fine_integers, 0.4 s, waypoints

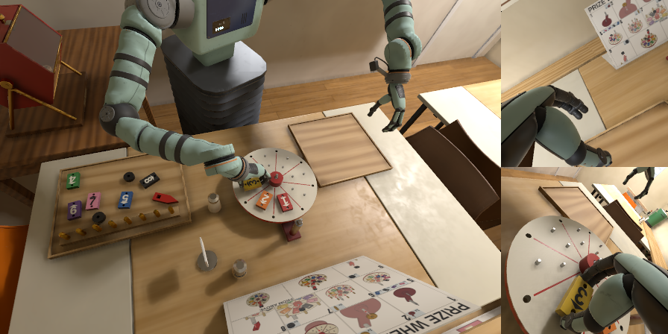R 514 -221 84, -2 1 -100, 36 93 0, 48, tips 12 8 104, 18 68 105, 3 69 105. L 623 192 192, -7 -29 -96, -97 25 -1, 58, tips 13 -4 105, 18 -75 105, 4 -75 105. Base. Camera 765 -479 706, -40 39 -83, 62 78 7
51370,-22065,8355,-5722,-30646,-16,4797,1151,799,10448,1775,6820,10507,342,6892,10502,62251,19248,19203,17703,-22952,2768,5832,1278,-376,10455,1764,-7472,10519,370,-7463,10542,0,0,0

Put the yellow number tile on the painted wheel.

51435,-22020,7485,-5955,-30634,-53,3293,1377,3994,9752,1684,4766,10090,320,5718,10196,62270,19234,19177,17704,-22951,2762,5847,1285,-383,10457,1763,-7501,10526,369,-7445,10540,3,-3,-2
